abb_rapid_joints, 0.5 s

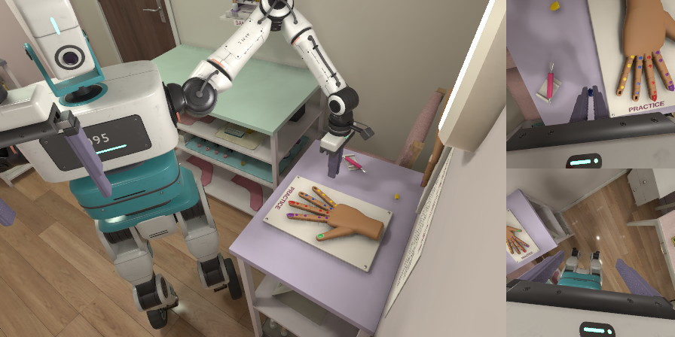R joints 151 9 -114 75 -30 98 -122, 372 -25 422, 0 0 -100, 0 -100 0, 128. L joints 37 127 -78 112 110 -50 13, 164 596 47, 0 0 -100, 53 -85 0, 12. Torso joints 378. Base. Camera 751 183 739, -70 18 -69, 32 94 -9
T_ROB_R: MoveAbsJ [151.0,8.6,-113.6,75.3,-30.2,98.5,-122.1], vmax, fine, tool0;
T_ROB_R: g_MoveTo 128.0;
T_ROB_L: MoveAbsJ [36.9,127.4,-78.1,111.7,110.4,-50.0,12.5], vmax, fine, tool0;
T_ROB_L: g_MoveTo 11.5;
Set_torso [378.5];
Set_base [0.0,0.0,0.0];

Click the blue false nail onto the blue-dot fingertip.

T_ROB_L: MoveAbsJ [44.3,131.2,-74.4,119.4,106.7,-58.9,-36.2], vmax, fine, tool0;
T_ROB_L: g_MoveTo 9.3;
Set_base [0.2,-0.1,0.0];
